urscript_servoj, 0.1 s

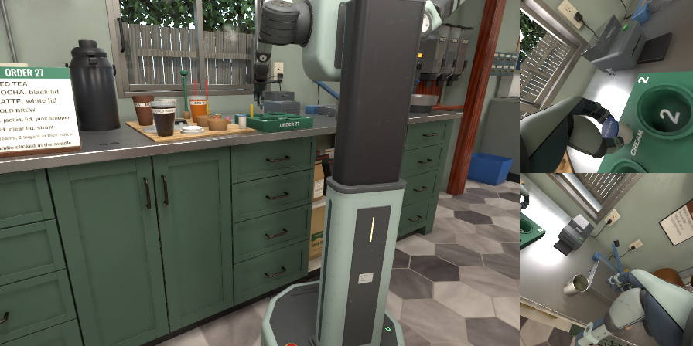R joints 165 57 38 115 65 -10 -39, 470 -322 1234, 0 0 -100, 100 0 0, 81, tips 13 -10 103, 18 89 104, 3 90 105, -11 90 102. L joints 117 -11 -2 78 -3 -1 8, 647 118 990, 1 0 -100, -100 9 -1, 25, tips 13 -19 104, 20 -57 105, 5 -57 105, -8 -36 47. Torso joints 841. Base. Camera -830 489 1131, 92 -23 -30, -24 -97 1
servoj([2.8827, 1.0014, 0.6601, 2.0081, 1.1361, -0.1736, -0.6855]) # right
rq_move(0) # right
set_thumb([0.013, -0.010, 0.103]) # right
set_index([0.018, 0.089, 0.104]) # right
set_middle([0.003, 0.090, 0.105]) # right
set_ring([-0.011, 0.090, 0.102]) # right
servoj([2.0399, -0.2006, -0.0299, 1.3636, -0.0516, -0.0136, 0.1338]) # left
rq_move(177) # left
set_thumb([0.013, -0.019, 0.104]) # left
set_index([0.020, -0.057, 0.105]) # left
set_middle([0.005, -0.057, 0.105]) # left
set_ring([-0.008, -0.036, 0.047]) # left
set_torso([0.841])
set_base([0.000, 0.000, 0.0000])

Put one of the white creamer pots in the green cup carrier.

servoj([2.8838, 1.0018, 0.6601, 2.0092, 1.1370, -0.1736, -0.6852]) # right
servoj([1.9950, -0.1997, -0.0331, 1.3416, -0.0458, 0.0085, 0.1318]) # left
rq_move(223) # left
set_thumb([0.013, -0.032, 0.102]) # left
set_index([0.019, -0.050, 0.103]) # left
set_middle([0.005, -0.050, 0.103]) # left
set_ring([-0.008, -0.035, 0.047]) # left
